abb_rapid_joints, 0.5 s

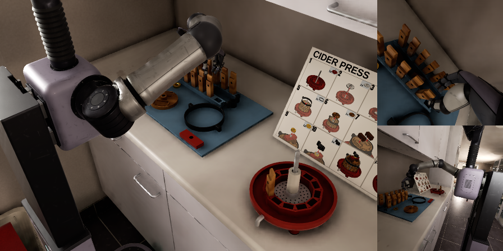R joints 115 14 59 84 -85 -60 69, 548 34 127, -24 0 -97, 97 -1 -24, 26, tips 12 20 104, 20 58 105, 5 58 105, -8 34 55. Torso joints 840. Base. Camera -236 -894 868, 46 63 -63, 78 -63 -7
MoveAbsJ [114.6,13.9,58.8,84.2,-84.9,-59.8,69.3], vmax, fine, tool0;
g_MoveTo 25.5;
Set_thumb [12.2,20.3,104.4];
Set_index [19.7,58.5,105.3];
Set_middle [5.2,58.4,105.1];
Set_ring [-8.3,33.7,55.2];
Set_torso [839.8];
Set_base [0.0,0.0,0.0];

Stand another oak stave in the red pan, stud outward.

MoveAbsJ [113.6,13.3,57.2,84.7,-86.4,-58.1,71.2], vmax, fine, tool0;
g_MoveTo 25.2;
Set_thumb [12.4,20.4,104.4];
Set_middle [5.1,58.4,105.0];
Set_ring [-8.3,33.8,54.4];
Set_base [0.1,0.0,0.0];
